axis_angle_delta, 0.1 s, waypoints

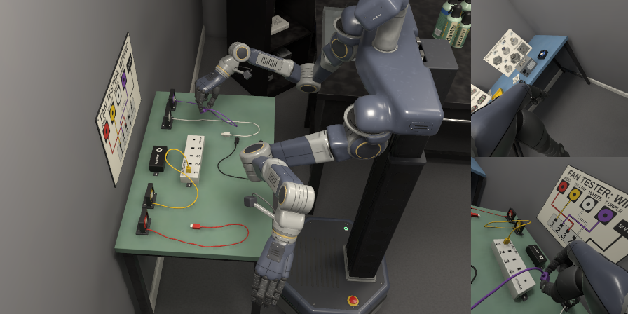R 562 -158 153, 20 28 -94, 76 57 33, 4, tips 15 32 124, 16 59 126, 6 44 65, -10 41 59, -21 40 53. L 326 556 256, 0 0 -100, -37 -93 1, 96, tips 15 12 123, 21 -106 124, 4 -106 125, -13 -107 122, -28 -104 102. Base. Camera 367 1136 1358, 4 -66 -75, -100 -7 0

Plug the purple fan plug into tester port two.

right position: 0.6 2.5 0.2; rotation: 0.60 0.56 -0.58 9.0; gripper: 0.0; thumb: 0.1 0.8 -0.2; index: 0.1 -0.8 -0.2; middle: 0.0 0.0 0.0; ring: 0.0 0.0 0.0; little: 0.0 -0.1 0.1
left position: 0.0 0.1 0.0; rotation: 0.58 0.16 -0.80 0.2
base: 0.1 0.0 0.0
